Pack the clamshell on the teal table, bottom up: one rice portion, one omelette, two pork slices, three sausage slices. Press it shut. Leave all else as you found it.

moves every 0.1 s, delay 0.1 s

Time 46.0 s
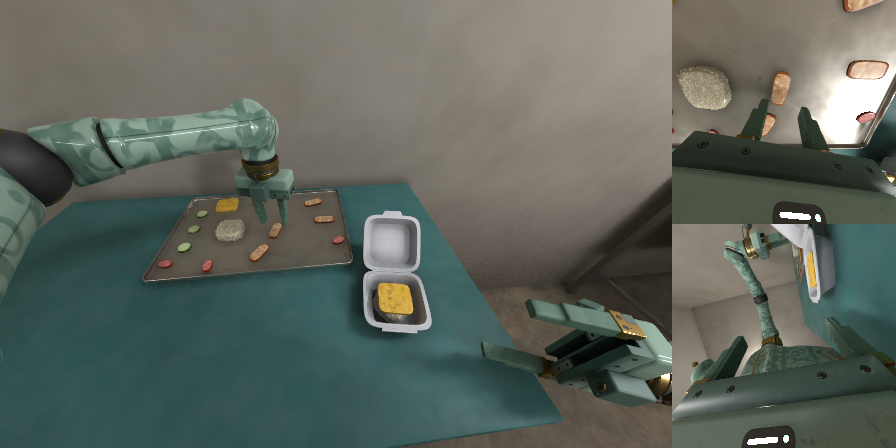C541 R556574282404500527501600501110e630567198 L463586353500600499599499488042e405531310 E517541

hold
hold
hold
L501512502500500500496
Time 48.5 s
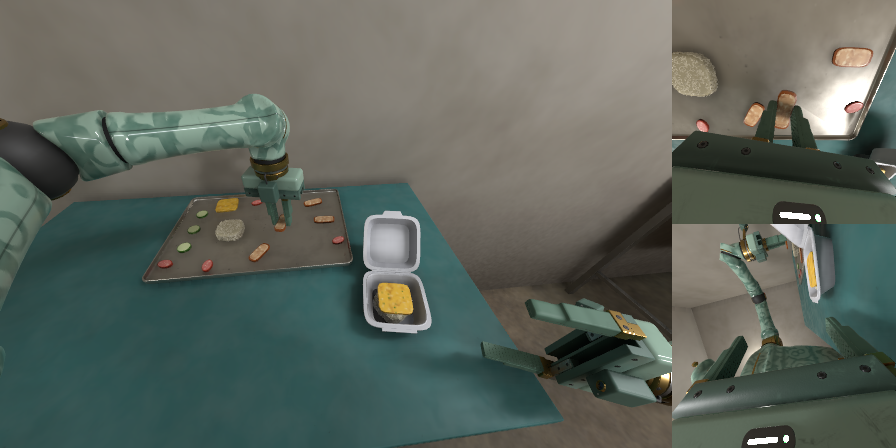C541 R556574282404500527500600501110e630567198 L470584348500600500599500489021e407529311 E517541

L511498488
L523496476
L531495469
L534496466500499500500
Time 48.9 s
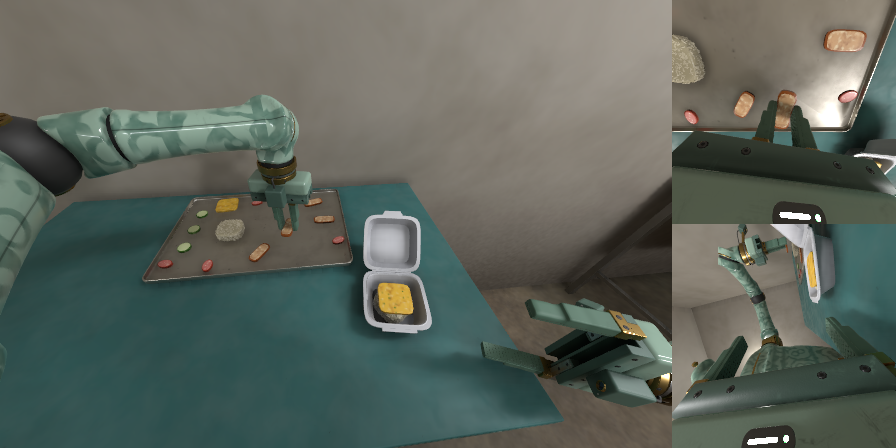C541 R556574282404500527501600501110e629567198 L476583342500600500599500489021e409527312 E517541

L536497465
L536496464500499500500
L536496465
L537497466500499499500
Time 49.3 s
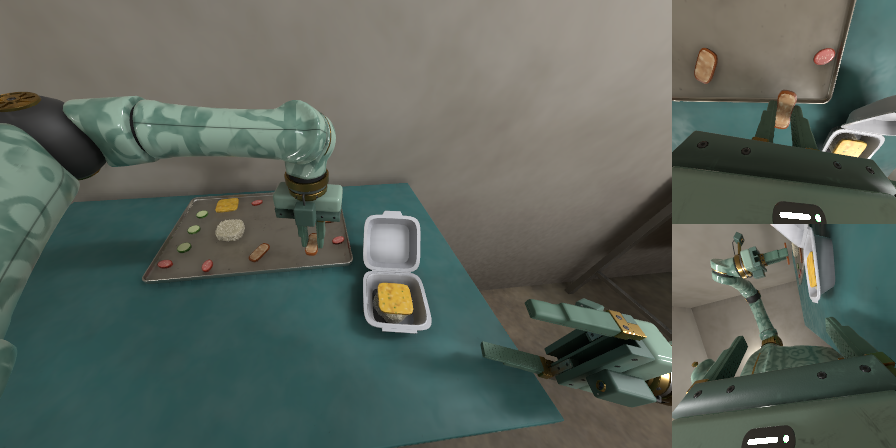C541 R556574282404500527500600501110e629567198 L491581327500600500600500491021e418523314 E517541

L539498469
L540498471
L542499474500499500500
L544500476
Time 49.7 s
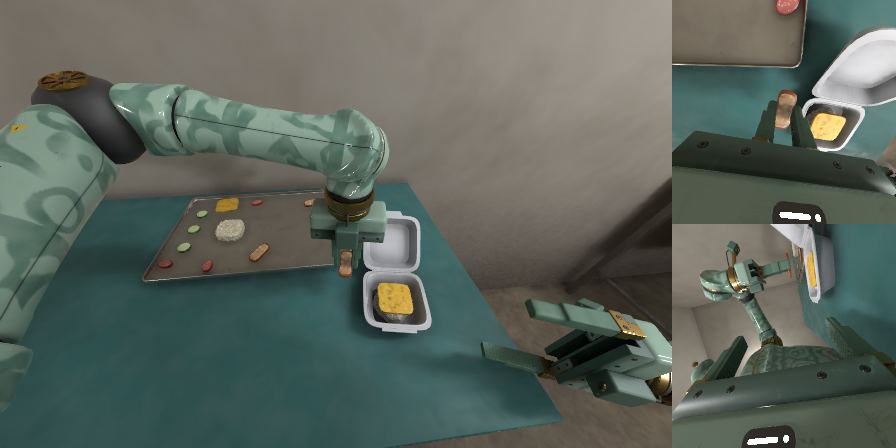C541 R556574282404500527500600501110e629567198 L507581314500600500600500492021e433519317 E517541

L546501479
L545501482
L538501485e538504495
L529500489500499499500
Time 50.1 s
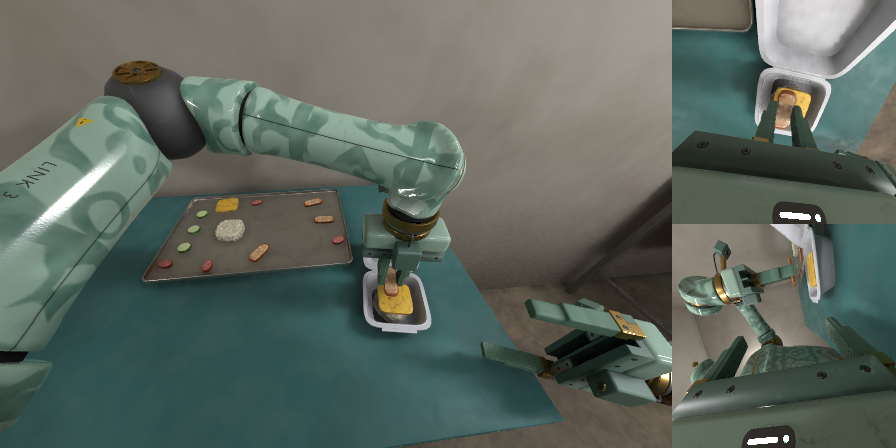C541 R555574282404500527500600501110e629567199 L526582306499600500600501493021e453517315 E517541

L516500494
hold
hold
hold
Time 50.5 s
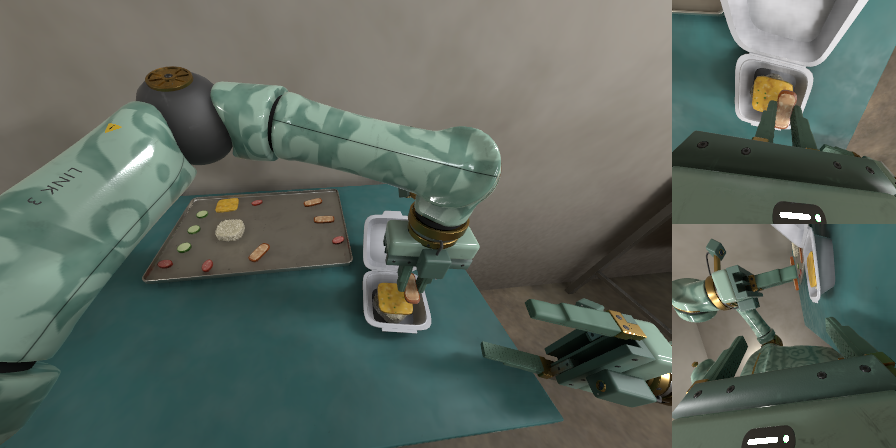C541 R556574282404500527500600501110e629567198 L532582304500600500600500494020e461518314 E517541

hold
L500507500
L500515500
L499518500
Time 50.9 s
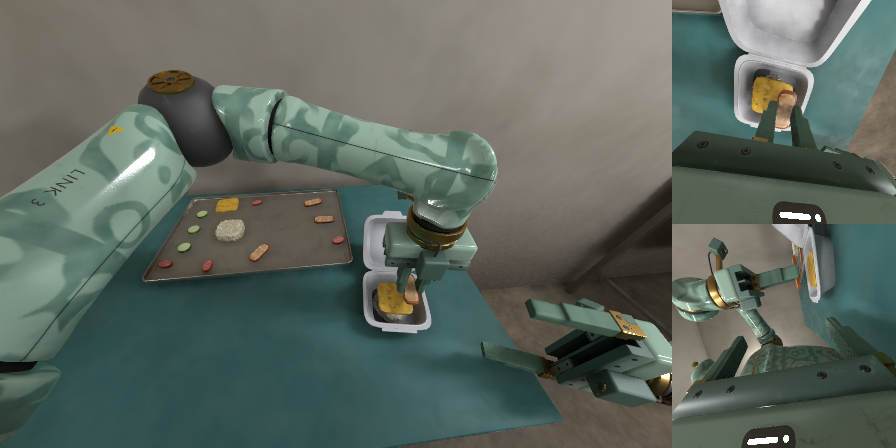C541 R556574282404500527501600501110e629567199 L532584304500600500600500494020e461518314 E517541

L499515499
L499508499
L500502499500500500506
hold
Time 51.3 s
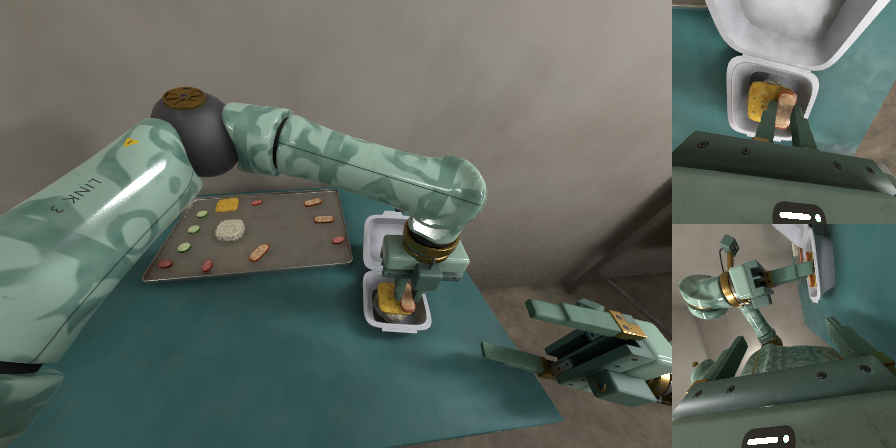C541 R556574282404500527500600501110e629567198 L532589304500600500600500493020e461522315 E517541

hold
hold
L499497500
L497486501
L493476503500501500500
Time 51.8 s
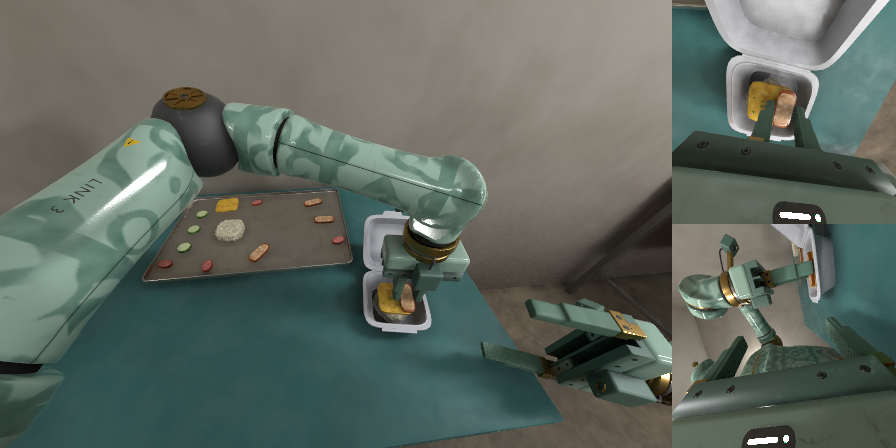C541 R556574282404500527500600501110e629567198 L532589304500600500600500494026e461522315 E517541

L479478508500503500500
L464488514500505500516
L455495518500505500500
L453498518500505500500
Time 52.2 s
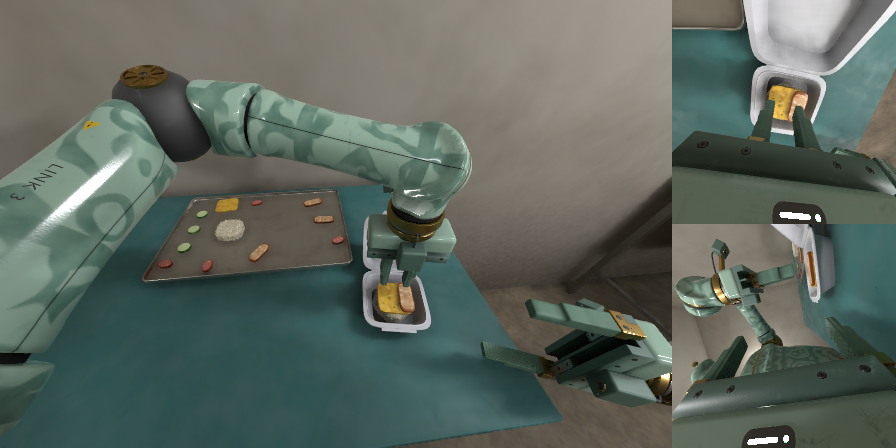C541 R556574282404500527500600501110e629567199 L524581307500600500599500490038e452517316 E517541

L453500518500506501500e451510503
L452501519500506501500e452512500
L452503520500506501500
L452503521500507501500
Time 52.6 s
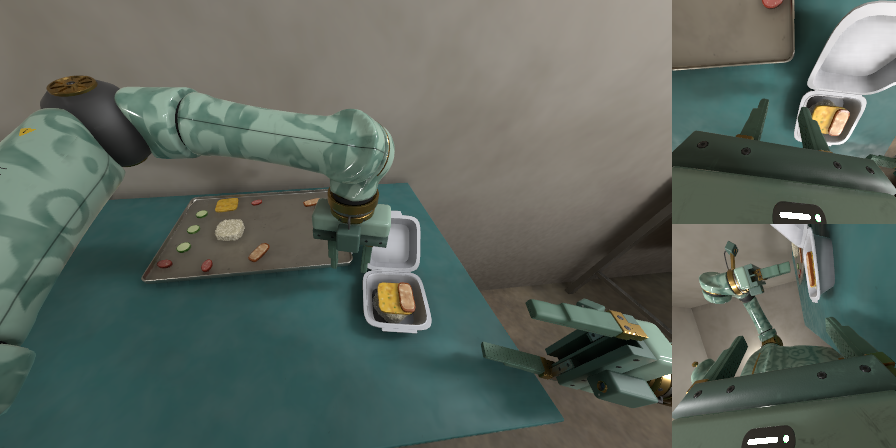C541 R556573282404500527500600500110e629567198 L504581315500600500598500481042e431520317 E517541

L452505521500508501500
L453506521500507501500
L453506521500507501500
L453505521500507501500
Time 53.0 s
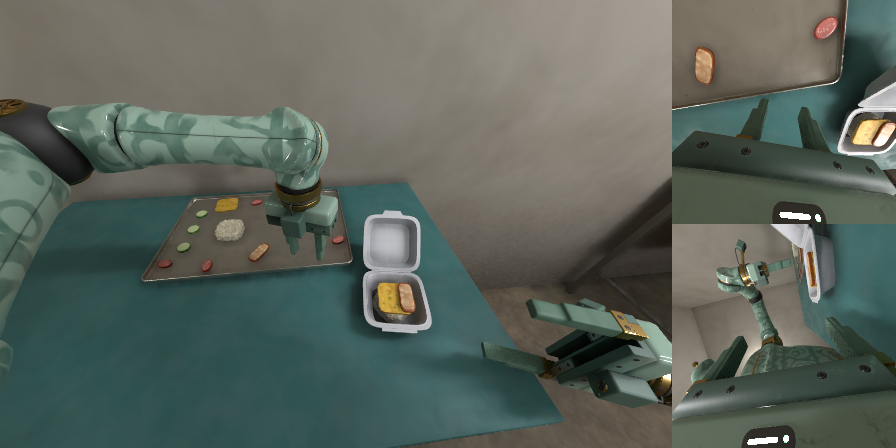C541 R556573282404500527501600501110e630567198 L484582324500600500596500471042e412525313 E517541

L453505521500507501500
L455505520500507500500
L462504517500506500500
L470503513500504501500
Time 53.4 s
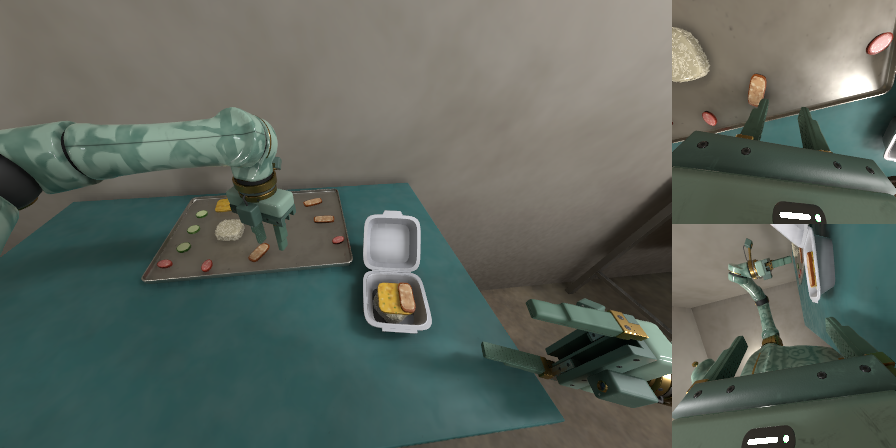C541 R556573282404500527500600501110e630567198 L465585333501600500592499461042e397530306 E517541

L484501507
L495500502500501501500
hold
hold
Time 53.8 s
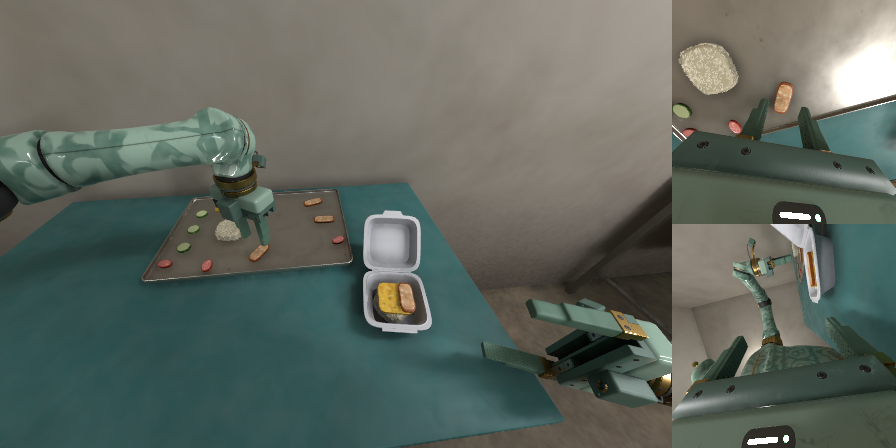C541 R556573282404500527501600501110e630567198 L457586337500600500591500457042e393532303 E517541

hold
L499512499500501500496
L499524498
L499527498500501500500
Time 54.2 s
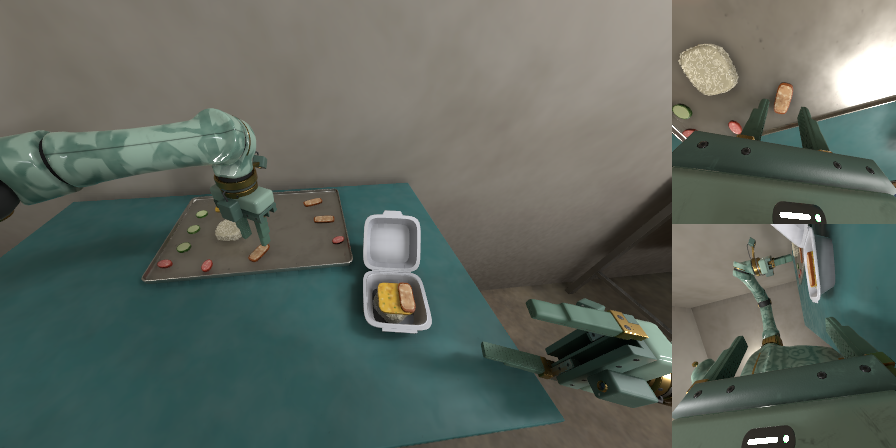C541 R556573282404500527500600501110e629567198 L457587337500600500590500457038e393533303 E517541

L499521499
L500512499
hold
hold
